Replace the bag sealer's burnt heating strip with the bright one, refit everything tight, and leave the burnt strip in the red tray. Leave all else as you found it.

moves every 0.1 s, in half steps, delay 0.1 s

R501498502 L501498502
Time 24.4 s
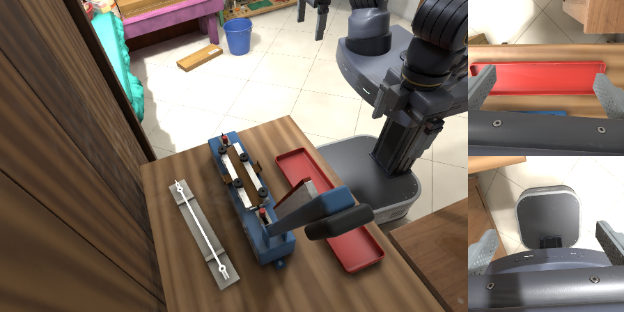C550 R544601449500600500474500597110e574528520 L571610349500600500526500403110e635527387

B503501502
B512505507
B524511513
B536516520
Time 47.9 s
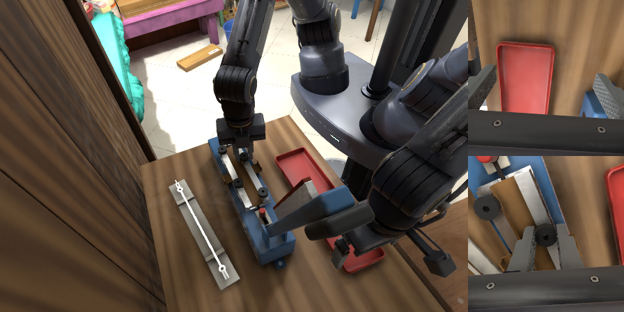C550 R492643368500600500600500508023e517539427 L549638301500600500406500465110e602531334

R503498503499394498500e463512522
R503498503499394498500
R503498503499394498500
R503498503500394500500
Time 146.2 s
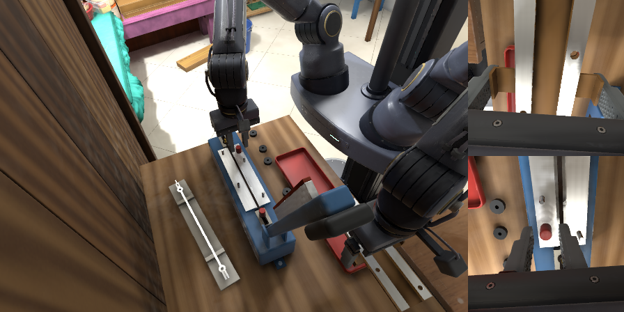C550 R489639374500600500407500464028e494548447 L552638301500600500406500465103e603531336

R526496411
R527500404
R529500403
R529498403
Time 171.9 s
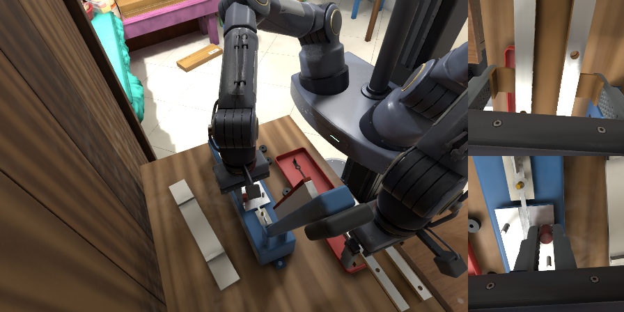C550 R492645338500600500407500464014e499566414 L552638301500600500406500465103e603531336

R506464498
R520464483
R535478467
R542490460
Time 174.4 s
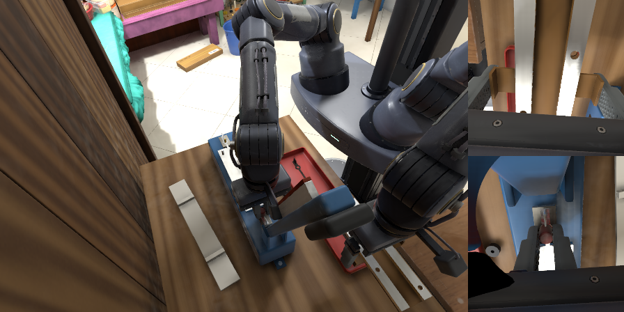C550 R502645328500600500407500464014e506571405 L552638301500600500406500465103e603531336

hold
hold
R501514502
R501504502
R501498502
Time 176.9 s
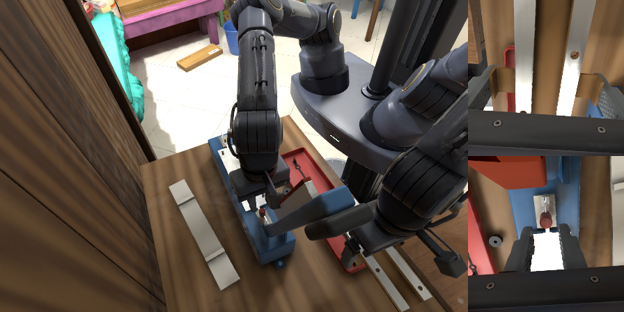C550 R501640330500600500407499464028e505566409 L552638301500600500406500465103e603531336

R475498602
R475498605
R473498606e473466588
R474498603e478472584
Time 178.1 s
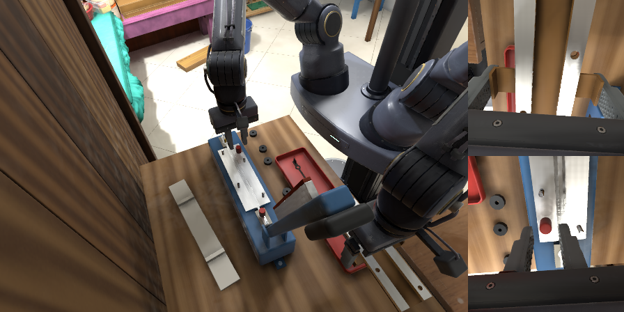C550 R488639377500600500406500465028e495547448 L552638301500600500406500465103e603531336

R501512502
R500524503
R501524504
R501518502
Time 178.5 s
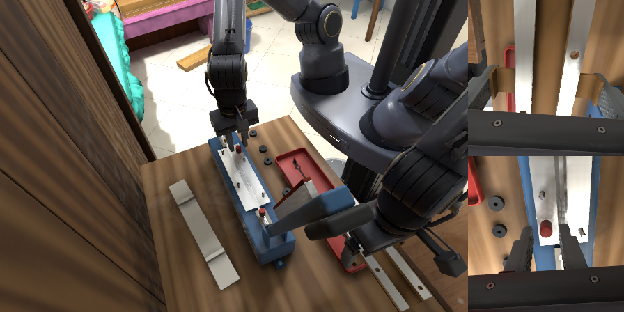C550 R488642377500600500406500465028e494548447 L552638301500600500406500465103e603531336

hold
R501502502
hold
R501498504500498500472
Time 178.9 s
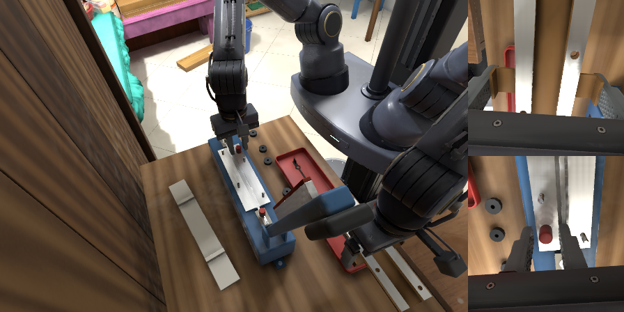C550 R488645377500600500406500465028e493549446 L552638301500600500406500465103e603531336

hold
hold
R501500502
hold
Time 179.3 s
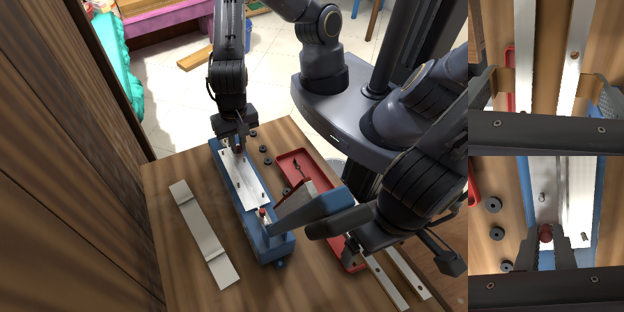C550 R488645377500600500407500464015e493549447 L552638301500600500406500465103e603531336

hold
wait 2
R500482503
R497466505
R483466520
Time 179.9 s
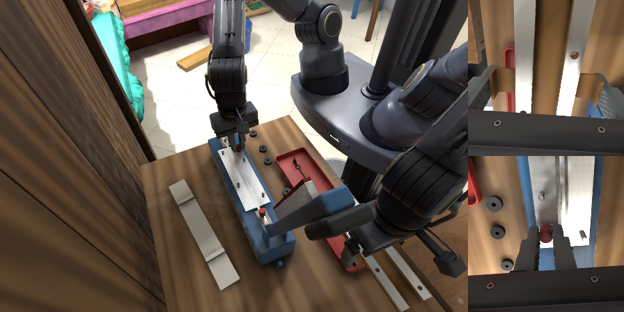C550 R488643377500600500407500464014e494549447 L552638301500600500406500465103e603531336

R468478539
R460490548
R463498543
R475508530
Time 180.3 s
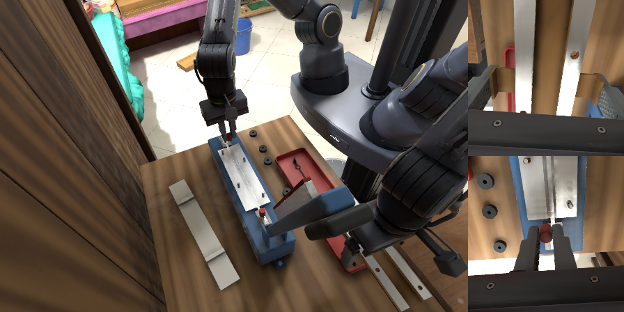C550 R481639385500600500407500464014e495546454 L552638301500600500406500465103e603531336

R489516515
R497512505
hold
R501498502
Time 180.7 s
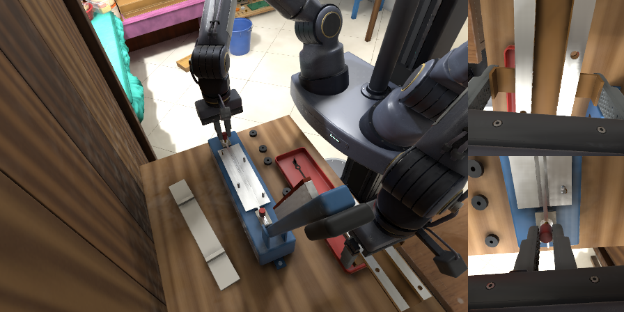C550 R479641388500600500407500464014e494547456 L552638301500600500406500465103e603531336

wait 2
R501500502
R500504503
R500508503
R501512502
R503512503
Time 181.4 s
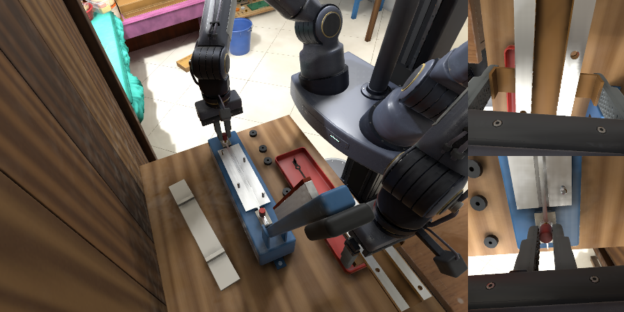C550 R479642388500600500407500464014e493547456 L552638301500600500406500465103e603531336

R501512502
R500512503e492510499
R501508502e492508499
R501510502e493506498
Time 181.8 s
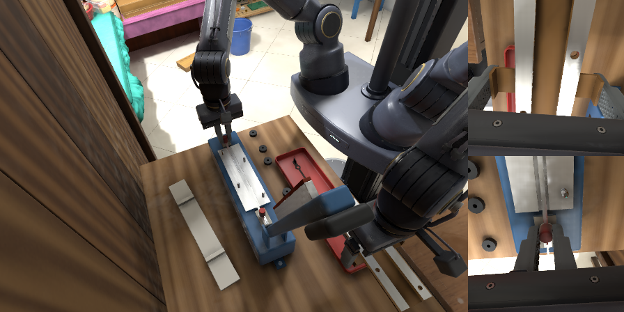C550 R479645388500600500407500464014e492549455 L552638301500600500406500465103e603531336

R501514502e495506497
R501518502e495508497
R501522502500500500500e493510495
R501524502
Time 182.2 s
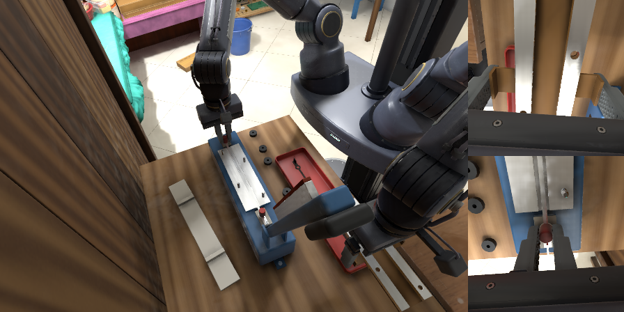C550 R479645388500600500407500464014e492549455 L552638301500600500406500465103e603531336

R501526502
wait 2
R501526502
hold
R501524502
R501514502
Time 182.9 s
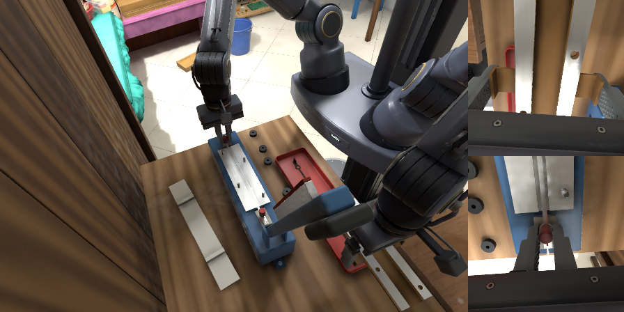C550 R479645388499600500407500464014e492549455 L552638301500600500406500465103e603531336

R501502502
R501498502
R501494502
hold
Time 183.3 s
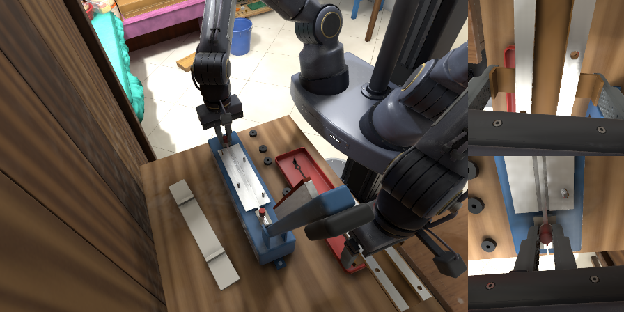C550 R479645388500600500407500464014e492549455 L552638301500600500406500465103e603531336

hold
hold
R501498502
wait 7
R501498502500500500514
hold
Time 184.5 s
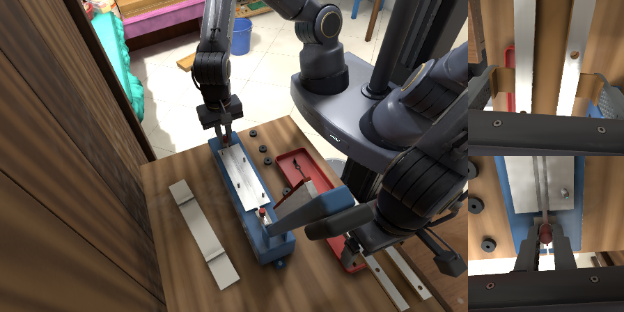C550 R479645388500600500407500464014e492549455 L552638301500600500406500465103e603531336

hold
hold
hold
hold
R500496503 L500498506
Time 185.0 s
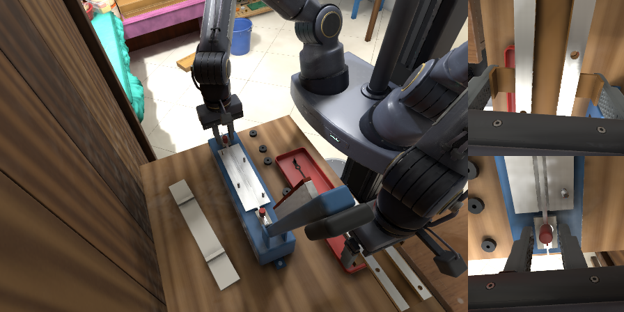C550 R479645388500600500407500464028e492549455 L552638301500600500406500465103e603531336

R500478503 L493498517
R504460505 L487496530
R512456514500502500500 L481496546
R522460526500512500510 L475498562
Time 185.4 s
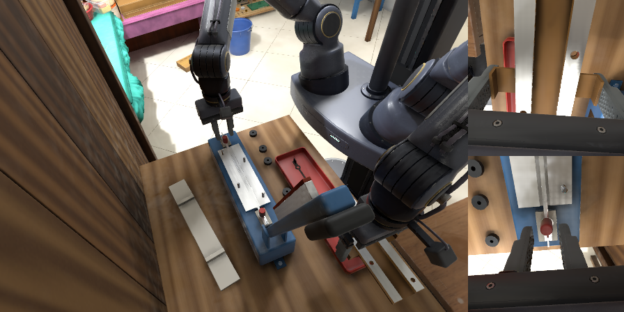C550 R479641388500600500407500464028e493547457 L551638304500600500406500465103e603530336

R538478546500540500500 L467498577
R550492560500568500500 L463496588
R558498566500592500500 L460496597
R557504565500606500500 L457498599
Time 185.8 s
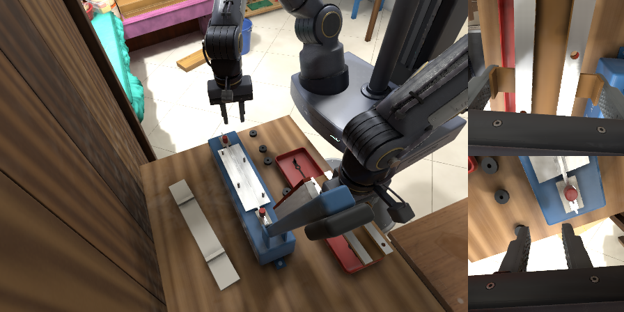C550 R488635398500600500400500501038e501539464 L542638322500600500406500465103e601529338

R550522557500612500500 L457498599
R544542550500612500500 L454498599
R528562532500604500500 L450498595
R513572515500588500500e478512460 L441498587
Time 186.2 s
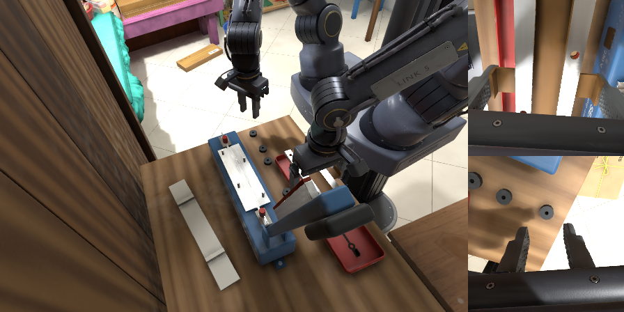C550 R498642410499600500433500574038e512532468 L532638344500600500406500465103e594529339

R505568506502558499500 L423498573
R501556502500528500500 L409498554
R503540500 L400498532
R503524500 L399498512
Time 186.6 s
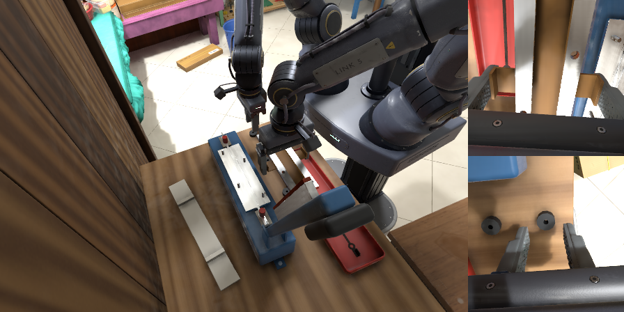C550 R499655411500600501464499593038e507535459 L517638357501600500406500465103e578532340

R501510502 L405498501
L416500499
L435510499
L458518497
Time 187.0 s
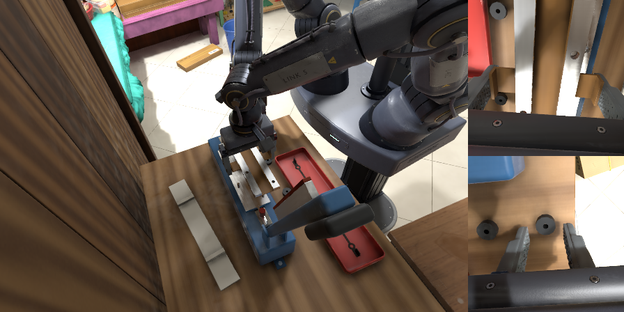C550 R499658411500600500464499593038e505536456 L494638359501600500406501465103e561540340

L480520499
L496520501
L503510500
hold
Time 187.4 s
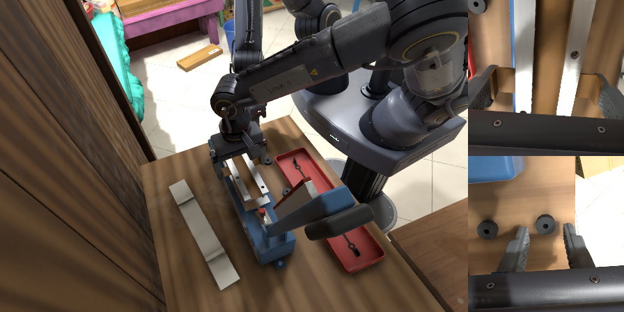C550 R499658411500600500464500593038e506536457 L490643358500600500406500465103e555544341

L503498500
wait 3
R502500499
hold
R502500499
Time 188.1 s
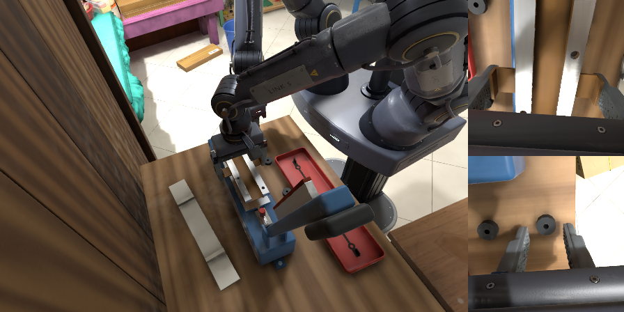C550 R499658411500600500464500593038e505536456 L490643358500600500406500465103e555544341

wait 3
L502500499
L502506499
L502508499
L503508500
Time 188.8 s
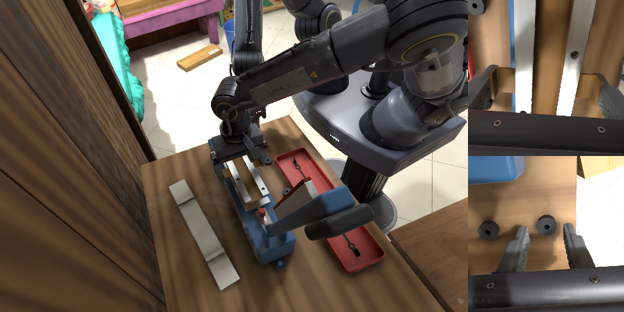C550 R499659411500600500464500593038e505537456 L490644358500600500406500465103e555544340

L501508502
L501508502
L501508502
L503508500
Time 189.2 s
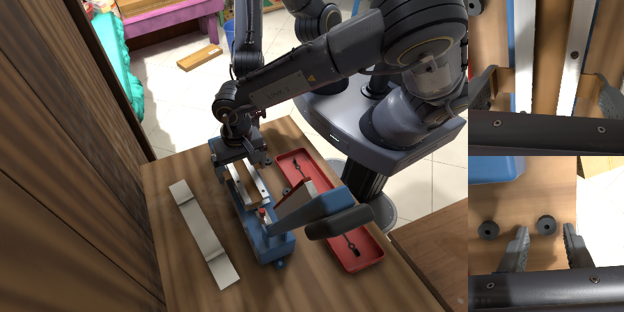C550 R499659411500600500464500593038e505537456 L490647358500600500406500465103e554545340

L503508500
L501508502
L501510502
L503508500
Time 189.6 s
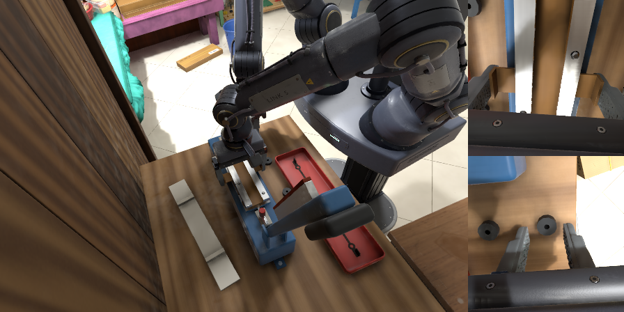C550 R499659411500600500464500593038e505537456 L490649358500600500406500465103e553546340

L502504499
hold
L501498502
hold
L501498502500500500510
hold
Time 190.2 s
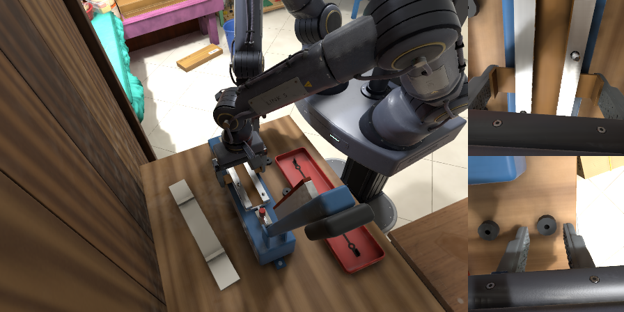C550 R499659411500600500464500593038e505537456 L490650358500600500406500465103e552547340

hold
hold
hold
L503492500
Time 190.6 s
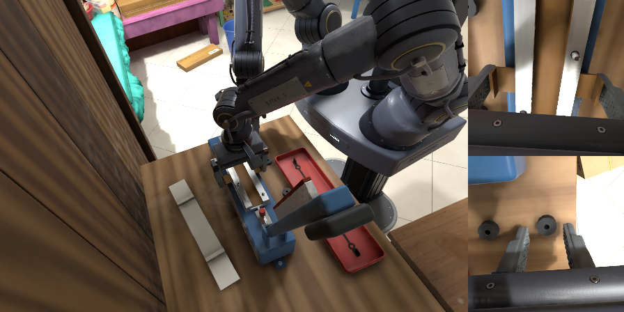C550 R499659411500600500464500593038e505537456 L490650358500600500406500465110e552547340

L503482500
L503466500
L501452502
L507446502
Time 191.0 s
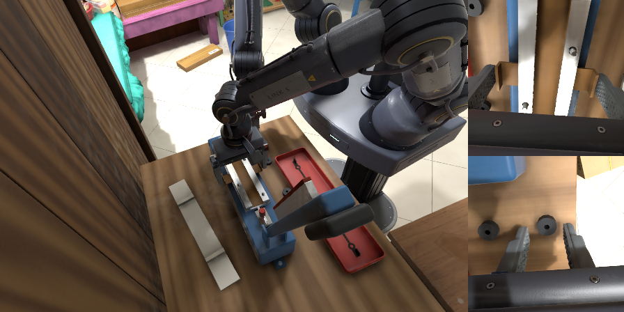C550 R499659411500600500464500593038e505537456 L490647358500600500406500465110e554545340

L517448501
L543464500
L571482499
L591494497
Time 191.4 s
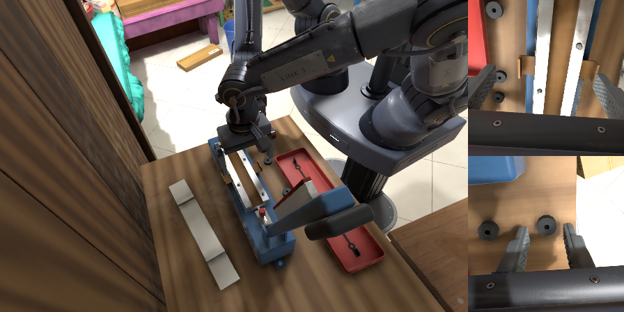C550 R499659411500600500464500593038e505537456 L497636358500600500406500465110e561540341

L601498494
L603500481
L594500465
L587498447
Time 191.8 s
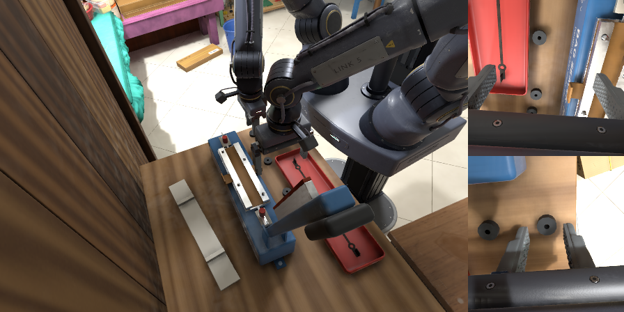C550 R499659411500600500464500593038e505537456 L515636356500600500406500465110e578533340

L575498431
L563500418
L554500413
L550498411
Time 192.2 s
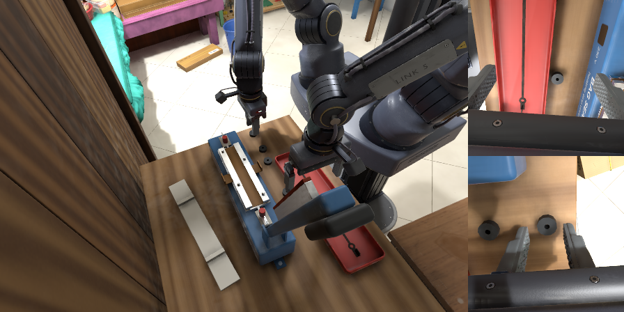C550 R499659410500600500464500593038e505537456 L533636339500600500406500465110e594529339

L548498407
L547498408
L545500412
L542498418
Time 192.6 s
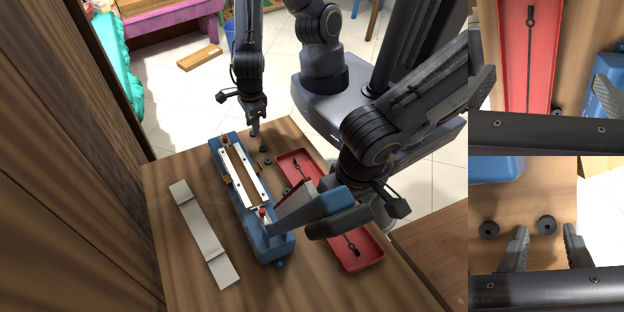C550 R499659410500600500464500593038e505537456 L543636319500600501406500465110e601529339

L540498425
L534498441
L525498456
L516498473
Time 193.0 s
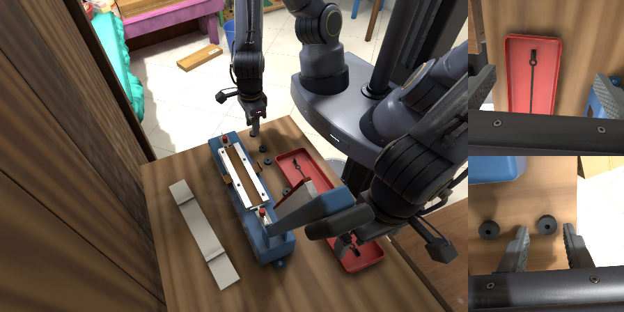C550 R499659410500600500464499593038e505537456 L550636305500600501406500465110e604530337

L505500490
hold
L500498503
hold
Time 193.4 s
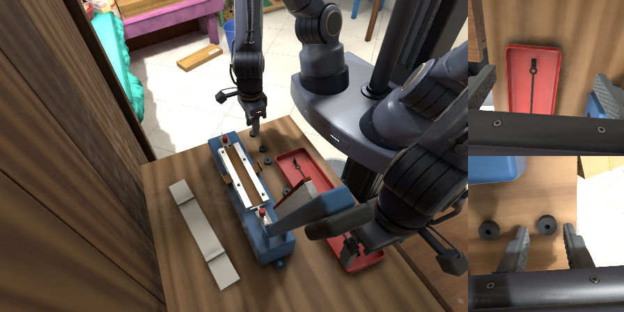C550 R499659410500600500464499593038e505537456 L552636301500600500406500465110e604530336

hold
hold
L500498503
hold
L500498503
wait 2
R501516502
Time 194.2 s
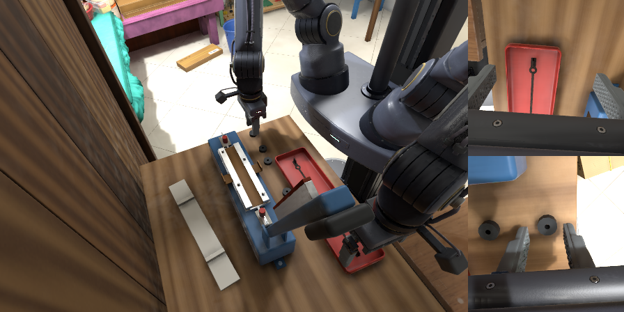C550 R499659410500600500464499593038e505537456 L552636301500600500406500465110e604530337

R501532504
R501534504 L501498502
R500524503
R501512502
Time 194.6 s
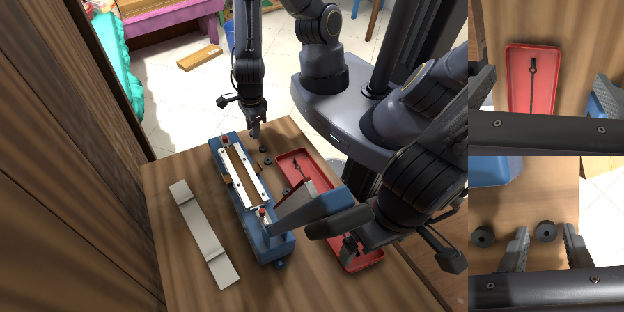C550 R499663411500600501464499593038e503539452 L552636301500600500406500465110e604530337

hold
hold
R500498503499500498474
hold
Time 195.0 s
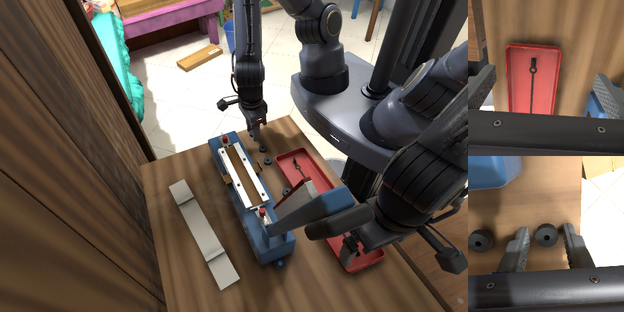C550 R499665411500600501464499593038e502540451 L552636301500600500406500465110e604530337

hold
hold
hold
hold
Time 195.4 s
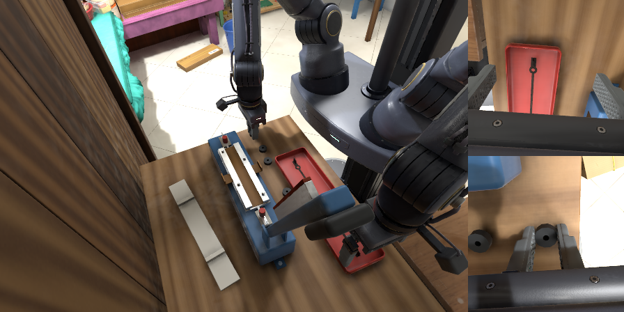C550 R499665411500600500464500593023e502540452 L552636301500600500406500465110e604530337

hold
hold
R501482502
R501462502
R501444502500498500500
